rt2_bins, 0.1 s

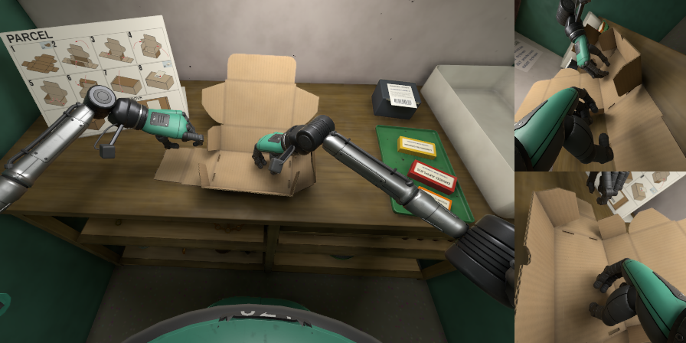R 494 -2 17, 0 0 -100, 63 78 0, 25, tips 15 27 124, 24 67 125, 6 66 125, -10 40 66, -22 39 59. L 517 221 67, 27 -14 -95, -4 99 -16, 25, tips 17 -19 106, 16 -74 108, 6 -44 74, -10 -40 66, -22 -39 60. Base. Head 3 50. Camera 105 4 540, 58 4 -81, 6 -100 0

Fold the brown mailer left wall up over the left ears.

0 128 128 128 128 128 128 196 128 128 128 128 128 128 128 128 128 128 128 128 128 128 128 125 143 118 126 138 126 190 128 128 128 128 128 128 128 128 128 128 128 128 128 128 128 128 128 128 128 128
